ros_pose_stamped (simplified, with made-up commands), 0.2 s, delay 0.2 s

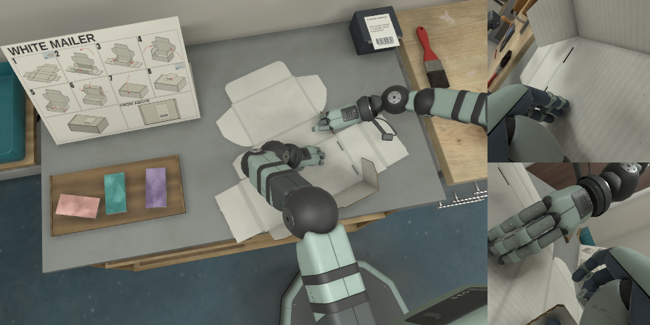R 593 -46 61, 29 33 -90, 5 93 36, 31, tips 13 9 91, 13 69 92, 5 37 63, -8 33 56. L 523 36 13, 2 -3 -100, 8 100 -3, 81, tips 11 7 103, 18 -89 104, 4 -89 105, -11 -90 102. Base. Camera 307 310 1006, 29 -12 -95, -40 -92 -1
right_pose: {position: {x: 0.5931, y: -0.0465, z: 0.0613}, orientation: {x: 0.050, y: 0.973, z: 0.177, w: 0.140}}
right_gripper: {position: 0.0310}
right_thumb: {thumb_x: 0.0130, thumb_y: 0.0094, thumb_z: 0.0908}
right_index: {index_x: 0.0127, index_y: 0.0694, index_z: 0.0916}
right_middle: {middle_x: 0.0051, middle_y: 0.0366, middle_z: 0.0628}
right_ring: {ring_x: -0.0084, ring_y: 0.0335, ring_z: 0.0555}
left_pose: {position: {x: 0.5226, y: 0.0360, z: 0.0134}, orientation: {x: 0.038, y: 0.999, z: -0.013, w: 0.009}}
left_gripper: {position: 0.0806}
left_thumb: {thumb_x: 0.0110, thumb_y: 0.0070, thumb_z: 0.1026}
left_index: {index_x: 0.0177, index_y: -0.0891, index_z: 0.1042}
left_middle: {middle_x: 0.0035, middle_y: -0.0892, middle_z: 0.1054}
left_ring: {ring_x: -0.0106, ring_y: -0.0901, ring_z: 0.1021}
base: {forward: 0.0000, left: 0.0000, turn_left: 0.000}

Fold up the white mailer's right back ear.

right_pose: {position: {x: 0.5934, y: -0.0064, z: 0.0154}, orientation: {x: 0.065, y: 0.986, z: 0.070, w: 0.135}}
right_gripper: {position: 0.0315}
right_thumb: {thumb_x: 0.0131, thumb_y: 0.0094, thumb_z: 0.0906}
right_index: {index_x: 0.0123, index_y: 0.0695, index_z: 0.0915}
right_middle: {middle_x: 0.0052, middle_y: 0.0370, middle_z: 0.0628}
right_ring: {ring_x: -0.0084, ring_y: 0.0336, ring_z: 0.0558}
left_pose: {position: {x: 0.5215, y: 0.0370, z: 0.0094}, orientation: {x: 0.037, y: 0.999, z: -0.014, w: 0.005}}
left_gripper: {position: 0.0804}
left_thumb: {thumb_x: 0.0153, thumb_y: 0.0059, thumb_z: 0.1035}
left_index: {index_x: 0.0177, index_y: -0.0890, index_z: 0.1043}
left_middle: {middle_x: 0.0034, middle_y: -0.0903, middle_z: 0.1056}
base: {forward: 0.0000, left: -0.0001, turn_left: 0.000}
